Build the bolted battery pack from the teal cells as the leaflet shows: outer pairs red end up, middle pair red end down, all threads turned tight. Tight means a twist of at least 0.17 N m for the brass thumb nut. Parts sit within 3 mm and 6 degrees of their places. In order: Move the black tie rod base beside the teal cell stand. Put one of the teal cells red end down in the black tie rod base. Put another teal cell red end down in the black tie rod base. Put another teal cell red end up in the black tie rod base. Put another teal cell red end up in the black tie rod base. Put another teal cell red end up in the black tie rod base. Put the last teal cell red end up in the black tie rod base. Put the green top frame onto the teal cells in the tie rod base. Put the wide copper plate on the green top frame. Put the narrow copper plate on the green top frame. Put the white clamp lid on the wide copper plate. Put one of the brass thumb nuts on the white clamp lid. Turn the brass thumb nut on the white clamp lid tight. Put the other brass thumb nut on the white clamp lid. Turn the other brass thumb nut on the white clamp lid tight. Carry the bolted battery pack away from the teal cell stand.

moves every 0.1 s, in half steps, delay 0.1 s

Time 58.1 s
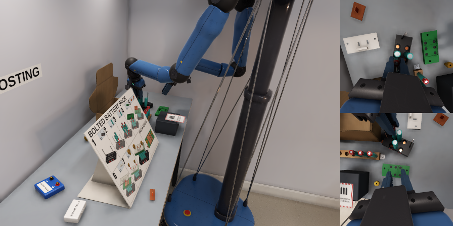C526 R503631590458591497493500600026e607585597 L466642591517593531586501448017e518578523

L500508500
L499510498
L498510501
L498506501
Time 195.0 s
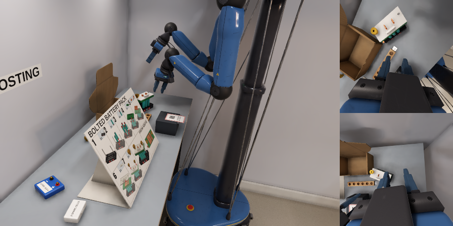C526 R474592622449586504507500600040e570586615 L495621569476594524595517528033e565586501

R479460496500498502500 L528492488520450490500
R481466498 L522492489518458490500
R487476499500500502500 L517494492515470493500
R494484499 L511496496509482496500
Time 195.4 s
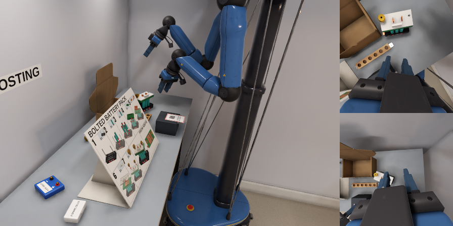C526 R470583621447585504506500600040e561585616 L501619566472591529578504563033e572584494

R498494500 L505500497504490499500
hold
hold
hold
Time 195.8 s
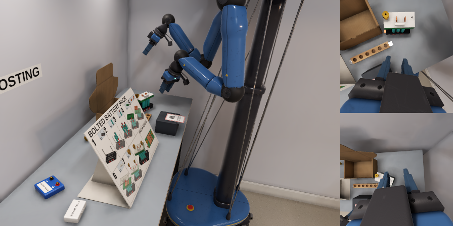C526 R469581621447585504506499600040e560584616 L502619566470591530571500570033e574583492

B500500502
B501501509
R500498500 B502503519
B504504529
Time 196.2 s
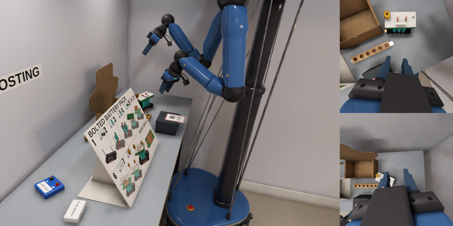C526 R467581619447584503504500600040e559584615 L502619564470591530570500571033e575583492

B505505538
B506506546
B506507553
B507508561
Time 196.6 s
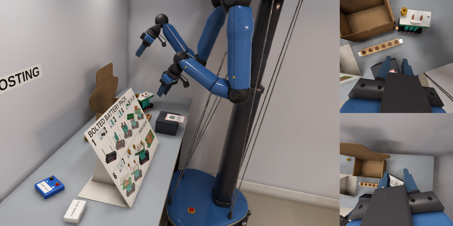C526 R458581601447585496492500600040e550584610 L499619551466591526561500579033e580583489

B507509567
B508510572
B508510575
B509510578
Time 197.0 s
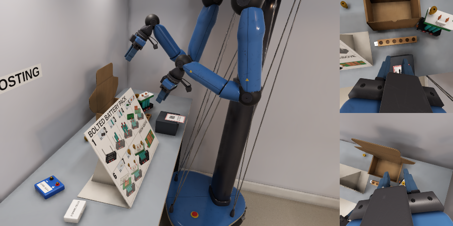C526 R448581570449584485471500596040e537584598 L499619530462591518543500590033e590583485

B509510579
B509511579
B509511579
L502498501 B509510576
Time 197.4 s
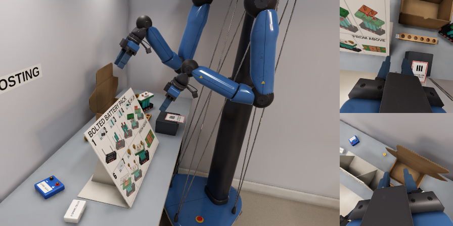C526 R444581532454585473449500586040e524584581 L503619505458591508520500598033e603583484

B508509572
B507509567
B507508561
B507507554
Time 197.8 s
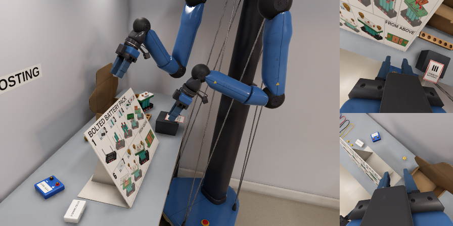C526 R449581497461585464432499573040e516584562 L513619484458591499498500600033e615583486

B506506547
B504505539
B503504529
B502502520
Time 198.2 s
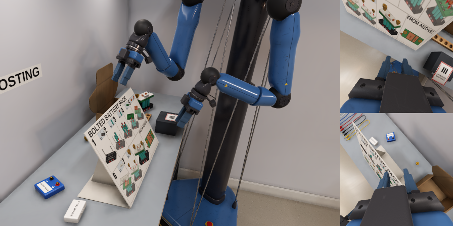C526 R456581477466585459422499563040e514584549 L521619473458591494485500599033e622583488

B501501510
hold
hold
hold
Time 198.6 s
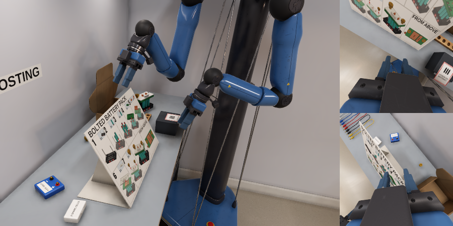C526 R458581474467585458421499561040e513584546 L523619471458591492482500598033e624583489

hold
hold
R492500503504500499500
R479502510508500497500
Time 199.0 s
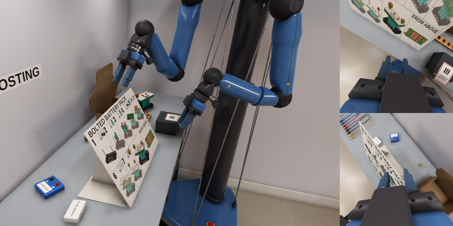C526 R458581474467585458421499561040e513584546 L523619471458591492482500598033e624583489

R462512519514500494500
R449524526518498493500
R441538529521498490500
R437554531524498487500
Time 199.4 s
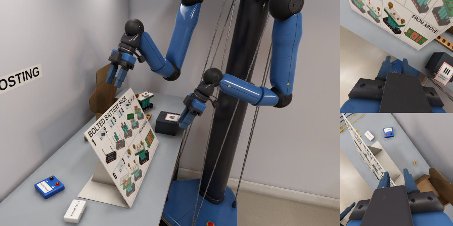C526 R449585478472590468420496560040e508583542 L523619471458591492482500598033e624583489

R438564532521498487500
R441570529520498488500
R447576526517500488500
R451578525515500487500
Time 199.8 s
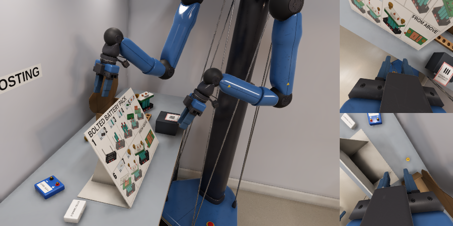C526 R435600484481597483419495558040e501581540 L523619471458591492482500598033e624583489

R455580523514498488500
R458582520513498490500
R461586520511498489500
R463586517510498490500
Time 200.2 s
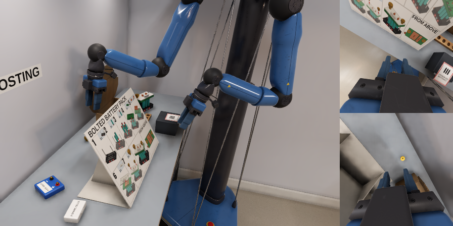C526 R425618489491599493418496557040e494578539 L523619471458591492482500598033e624583489

R469588515508498491500
R473588513506498491500
R480580509503500494500
R486568506503500497500
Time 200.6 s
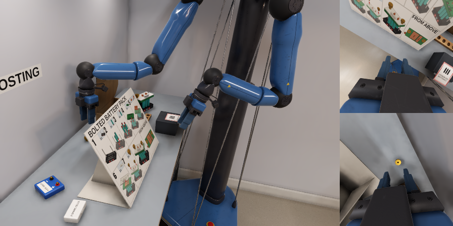C526 R419636492498600499417499555040e487575537 L523619471458591492482500598033e624583489

R493550504
R499530501
R500512500500500500500
hold
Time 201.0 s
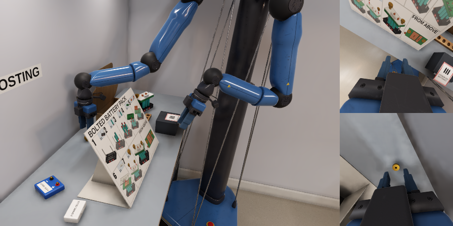C526 R417648493500600500417500555040e483572535 L522619471458591492482500598033e624583489

hold
R500500500
hold
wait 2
R501508499
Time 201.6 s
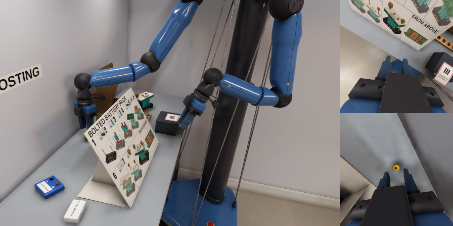C526 R417648493500600500417500555040e483572535 L523619471458591492482500598033e624583489

R500518497
R499528499
R499534499
R500534500
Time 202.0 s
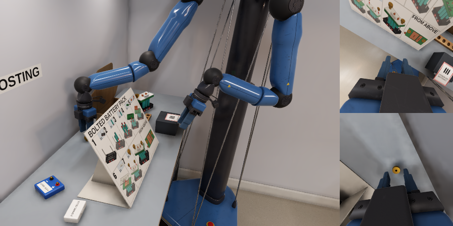C526 R417652493500600500417500555040e482571534 L523619471458591492482500598033e624583489

R501530499
R501522499
R500512500
hold
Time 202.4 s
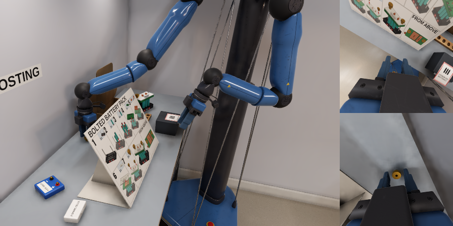C526 R417658493500600500417500555040e479569532 L522619471458591492482500598033e624583489

hold
R500500500
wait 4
R500500500500500500480
hold
hold
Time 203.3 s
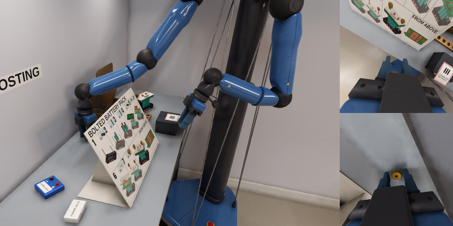C526 R417659493500600500417500555040e479569532 L523619471458591492482500598033e624583489

hold
hold
hold
R500494500500500500495
R500484500
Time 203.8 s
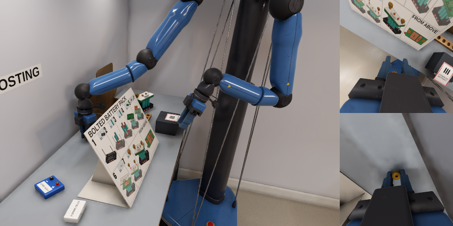C526 R417659493500600500417500555024e479568532 L523619471458591492482500598033e624583489

R501466499
R504446493499502499500
R508428489499506496500
R514414483500510494500
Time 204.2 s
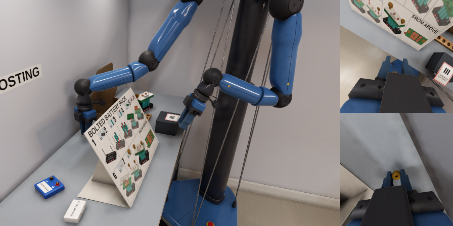C526 R417652492500600499417501556024e482571534 L522619471458591492482500598033e624583489

R524406481499514496500
R534408485496518496500
R538412501494522500500
R543420522493526507500
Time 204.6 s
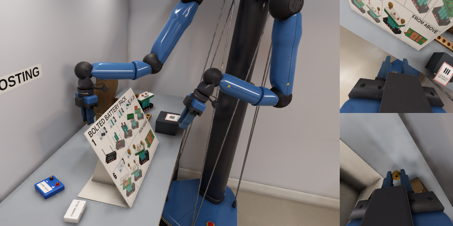C526 R422632489503600497423504564024e486574535 L522619471458591492482500598033e624583489

R542430540490526513500
R536440557492526517500
R531450566493528521500
R525460566497528523500
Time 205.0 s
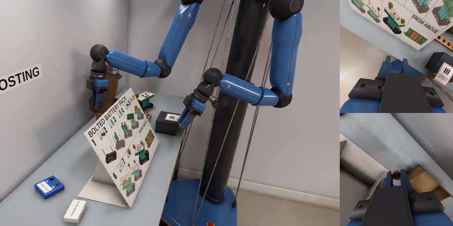C526 R430616497493599491437502577024e499581544 L523619471458591492482500598033e624583489

R522468566500528520500
R522476566500528517500
R525484572499526516500
R529486582497522511500
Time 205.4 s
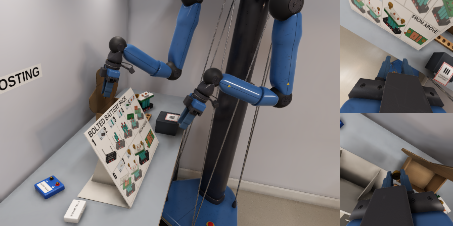C526 R436609511476597492454495589024e512585553 L523619471458591492482500598033e624583489

R534486583494518506500
R536486574493512502500
R531488558494506497500
R520490536497502497500
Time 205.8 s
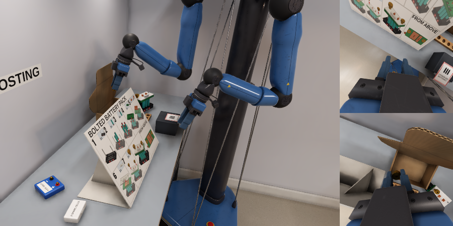C526 R443605529469595492467497594024e526586561 L523619471458591492482500598033e624583489

R510494518499500499500
hold
R501500501
hold
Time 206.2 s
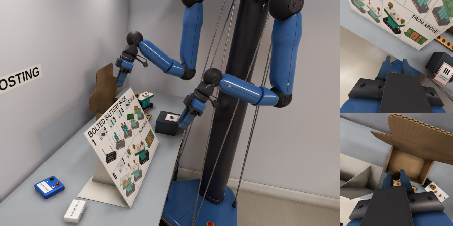C526 R446604534470595490468500595024e529586563 L523619471458591492482500598033e624583489

hold
hold
hold
B499500496
B499501488
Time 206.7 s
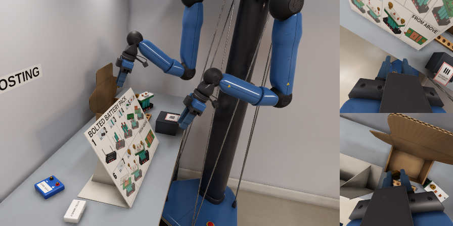C526 R446604534471595491468499595024e529586563 L523619471458591492482500598033e624583489

B498501480
B498502472
B497502465
B496503457
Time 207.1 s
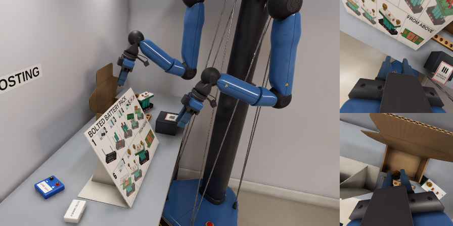C526 R447604541470595492473499596024e532586565 L520619474458591495488500599033e622583486

B495503450
B495504444
B494504438
B494504433
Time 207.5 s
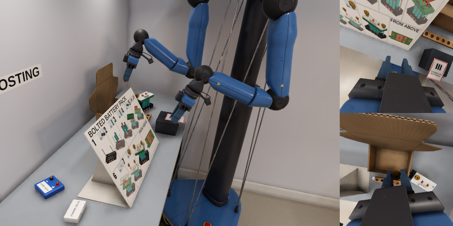C526 R451604561469595497488499599024e539586572 L513619484458591501503500600033e616583481

B494504429
B493505425
B493505422
B493506420
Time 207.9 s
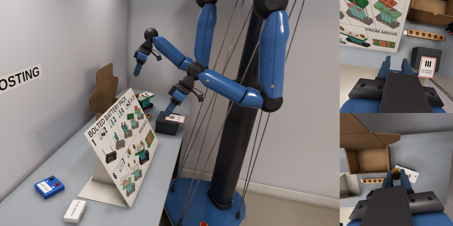C526 R463604588469595503510500600024e551586580 L507619499459591510524500597033e607583474

B493506419
B492505419
B493505419
B493505420
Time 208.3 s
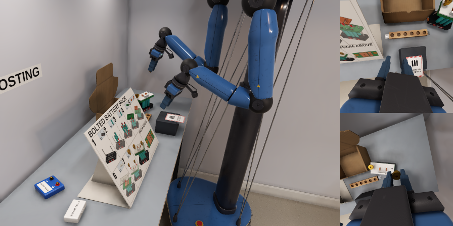C526 R483604615471595511534500594024e566586585 L504619518463591520547500588033e594583469

B493505422
B493505425
B494505429
B494505433
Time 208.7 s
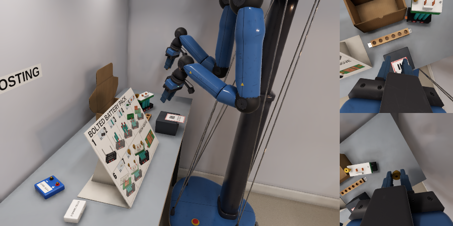C526 R505604634474595517553500585024e582586587 L505619534468591527565500576033e581583467

B494504439
B495503444
B496503451
B496503457
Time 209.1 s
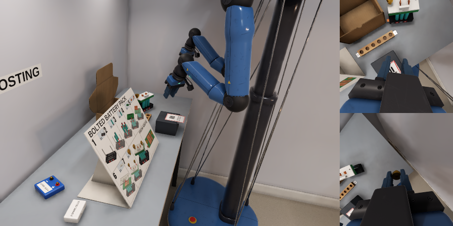C526 R531604647478595522570500571024e594586585 L509619550474591534580500560033e571583468

B496502465
B497502472
B498501480
B499501489
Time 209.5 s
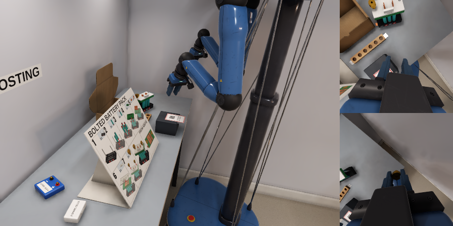C526 R546604652481595524578500563024e602586583 L513619558478591536586500551033e565583469

hold
R498500501
hold
hold
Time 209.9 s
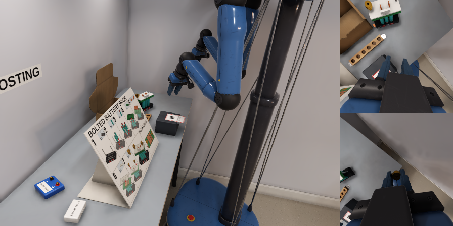C526 R548604653481595525579500561024e603586583 L514619560479591537587500549033e564583470

hold
R496500496502492499500 L499500503501498502540
R489502492503484496500 L494500505503498501540
R478506487504472496500 L488500511505496502540
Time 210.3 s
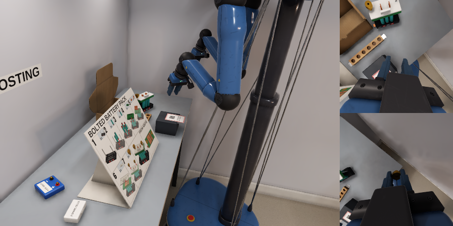C526 R548604652481595525578499563024e603586583 L514619560478590537587500550033e564583470

R468510480508458494500 L483502515506492504540
R461512475511446490500 L479504520507490505530
R456512471511440490500 L477504521510488506500
R453512470511438490500 L477506521510488506500
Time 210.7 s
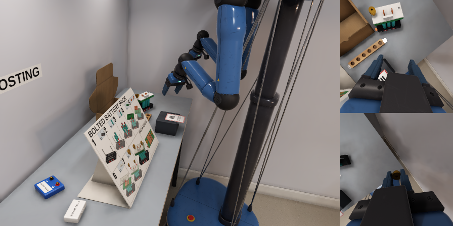C526 R541606648479595524555491583024e604586583 L510619563474588540584500554079e563584471

R453514470512438489500 L477510521508490507500
R453514470512436489500 L478512522508490507500
R453514470511436490500 L477512521510488506500
R454512472511438490500 L477514521510488506500
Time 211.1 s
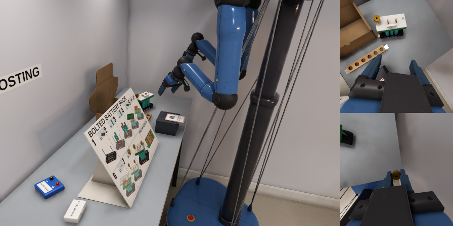C526 R531609641476595522510479597024e603586584 L505622568466584543579501561080e562584473

R454512472512438489500 L477514521507490505500
R453514470512436487500 L478516518507490505500
R455514469510436488500 L478516518508490507500
R455514469510438488500 L478516518506490508500
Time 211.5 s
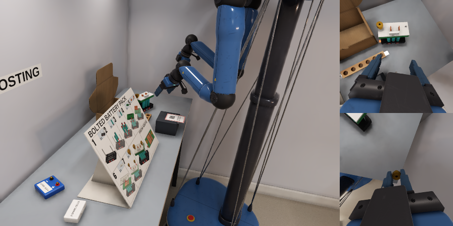C526 R521613635475595519461472588024e600586587 L500625572459579545574500567080e560585475

R455514469510438488500 L479516520506490508500
R456514471510436488500 L480518519508490507500
R456514471508436489500 L479518517507490505500
R455512469508436489500 L479518517505490506500
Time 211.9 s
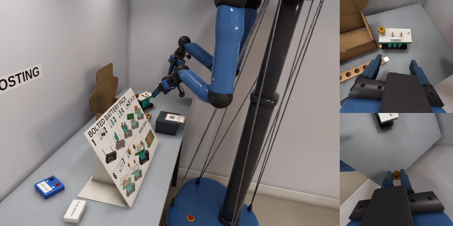C526 R511616628476596514423472557024e594586589 L495629576451574546568500573080e559585478

R457512468507438487500 L479520517505492506500
R458514470507438487500 L481520516505492506500
R458514470505436488500 L482520513505492506500
R458512470505436488500 L483522515506492508500
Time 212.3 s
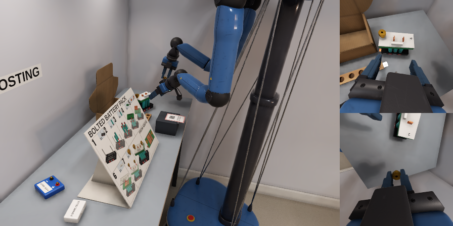C526 R501619621479597509403478513024e586585591 L490633580445570545563500578080e557586481

R458512470504436487500 L483522515505492506500
R458514470504436487500 L484524513505492506500
R459514472503436487500 L484524513505492506500
R461512471501438488500 L488526511503494505500
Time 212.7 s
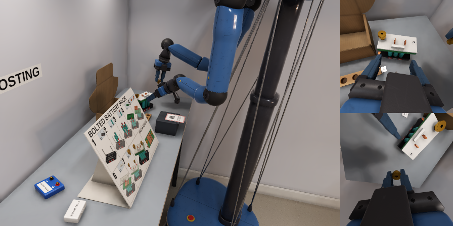C526 R492623614486599504407489464024e575583593 L486638583438565544558500581080e555586485

R461512471501438488500 L490526507502496504500
R461514472501438488500 L494528505
R464514473501444488500 L497530504501498502500
R471514479500456491500 L496528502
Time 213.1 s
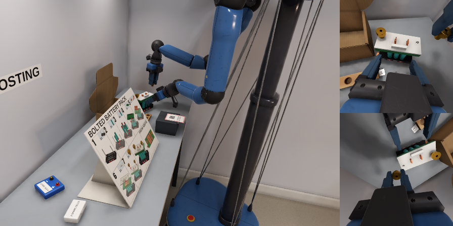C526 R483626608495600501434497425024e564579593 L484645585435562543555500583080e553586489

R479514486500468496500 L498524501502498499500
R490512494499482498500 L500516500
R498508496 L501510502
hold
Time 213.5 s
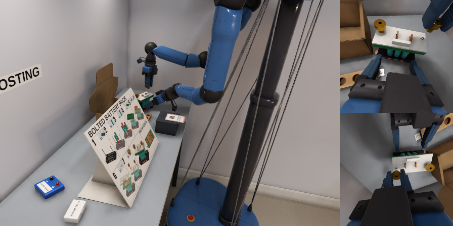C526 R478629605500600500454500411024e558576593 L483650585434562543554500584080e552586491

R502500499500500500500 L500500500
R500500500
hold
hold
hold
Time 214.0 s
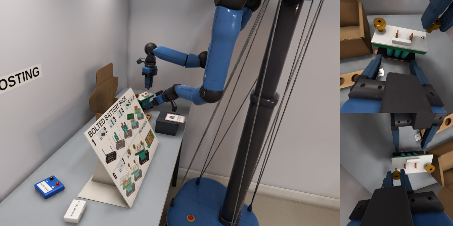C526 R478630604500600500455500411024e558576593 L483651586434562543554500584080e552586492

hold
L500500500
L498500501
L492500506501502502500
L488502511
L482502513
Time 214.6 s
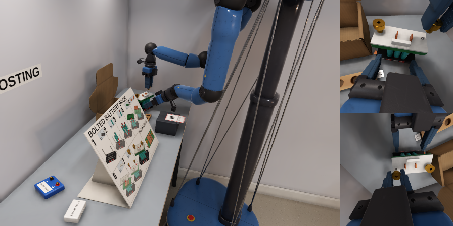C526 R478630604500600500455500411024e558576593 L482651587434561544555500584080e551586492

L478504513
L478504513
L480502514
L485502510
